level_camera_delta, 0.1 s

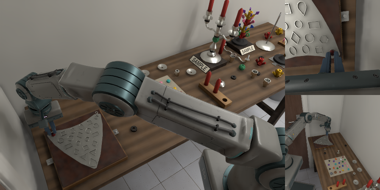R -324 691 486, -1 100 -1, -87 -1 -49, 7. Base. Camera 746, 2 71 70, 100 -2 0

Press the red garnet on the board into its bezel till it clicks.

R500505500500500500493 B500500500
